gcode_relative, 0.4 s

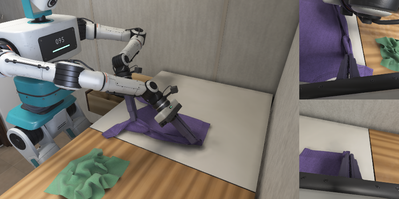R 737 -18 840, 76 -9 -64, -10 -99 3, 4. L 472 6 852, 42 -41 -81, -11 -91 40, 4. Base. Camera 841 -700 1417, -33 79 -51, 92 38 -1

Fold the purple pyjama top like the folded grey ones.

T1 G91 G1 X1.5 Y14.0 Z-10.8 A0.5 B-3.7 C-1.0 S0.0
T2 G91 G1 X2.3 Y18.6 Z-16.7 A-9.1 B1.3 C-0.1 S2.8
